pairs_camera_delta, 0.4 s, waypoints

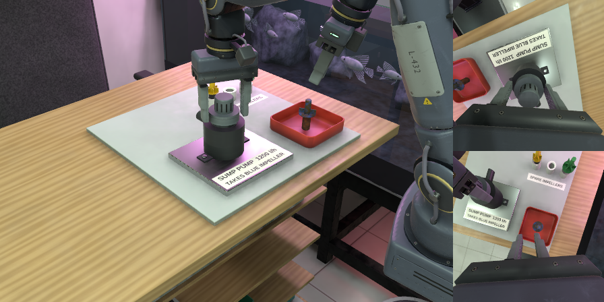R 177 -149 949, -29 72 63, 42 -49 76, 24. L -3 -74 927, 0 84 55, -95 17 -26, 67. Camera 549, 0 -84 -54

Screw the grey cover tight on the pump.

R: position x=+0 y=+0 z=+0 | L: position x=+0 y=+0 z=+1 rotation rx=+0.2 ry=-42.1 rz=-27.4
